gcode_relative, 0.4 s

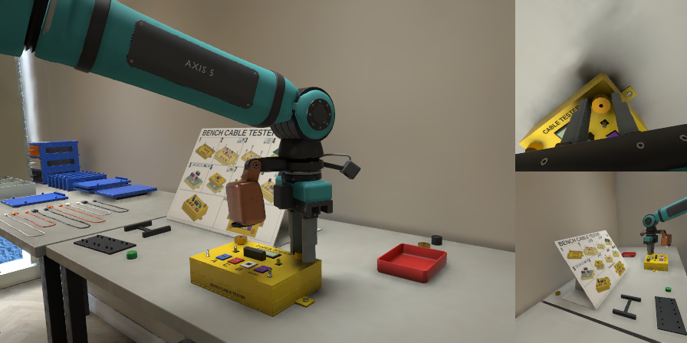R 592 -54 66, 0 0 -100, -27 -96 0, 31. Camera 160 -493 281, 61 78 -13, 79 -62 -3

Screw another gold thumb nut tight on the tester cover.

G91 G1 X-0.1 Y-0.4 Z0.6 A-0.1 B-0.1 C-29.1 S16.4
